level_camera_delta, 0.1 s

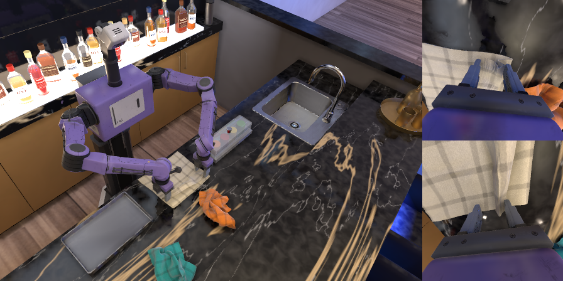R -129 1234 773, 0 100 0, 75 0 -66, 50. L 51 1233 921, 0 100 0, 75 0 -66, 50. Base. Camera 1261, 6 73 68, 100 -8 0

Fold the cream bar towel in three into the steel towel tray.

R493499506500500500508 L493499506500500500508 B500500500
